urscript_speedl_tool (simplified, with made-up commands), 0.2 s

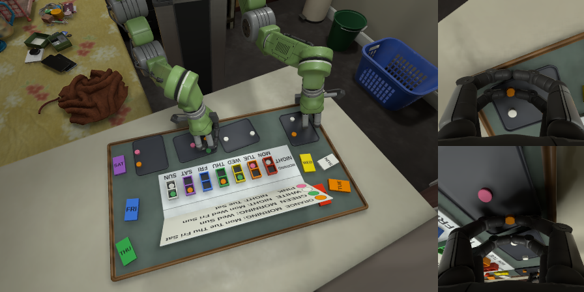R -21 653 391, 27 96 -3, 11 0 99, 13, tips 18 -16 130, 18 14 130, -18 8 131, -18 -7 131. L 320 653 470, 27 96 -3, -13 0 -99, 1, tips 18 10 130, 18 -7 131, -18 -14 130, -18 14 130. Base. Camera 666, 0 87 49, 100 0 0

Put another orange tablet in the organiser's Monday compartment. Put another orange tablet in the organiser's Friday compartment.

right: speedl(in_tool([0.000, 0.000, 0.000, 0.00, 0.00, 0.00]), a=5)
right: rq_move(235)
right: set_thumb([0.000, 0.022, -0.006])
right: set_index([0.000, -0.020, -0.008])
right: set_middle([0.000, -0.001, -0.009])
right: set_ring([0.000, 0.000, -0.009])
left: speedl(in_tool([0.001, 0.001, -0.002, 0.00, 0.00, 0.00]), a=5)
left: rq_move(254)
left: set_thumb([0.000, -0.012, 0.000])
left: set_index([0.000, 0.000, 0.000])
left: set_middle([0.000, 0.000, 0.000])
left: set_ring([0.000, 0.000, 0.000])
set_base([0.000, 0.000, 0.00])
